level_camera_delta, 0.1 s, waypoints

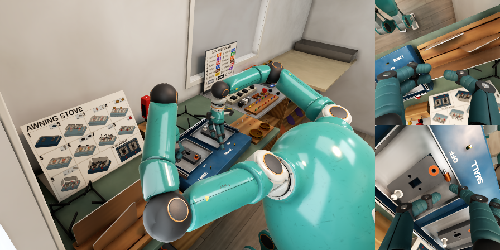R 152 657 909, -1 100 1, 39 1 -92, 53, tips 0 -3 139, 12 31 150, -12 103 128. L -47 528 572, 0 100 0, -90 0 -43, 20, tips 0 19 129, 12 -18 131, -12 -18 131. Base. Camera 752, 3 55 83, 100 -5 0

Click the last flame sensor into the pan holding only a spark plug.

R492500491499500500501t500501499i500500500m500501499 L500500500500500500501t500500500i500500500m500500500 B500499500
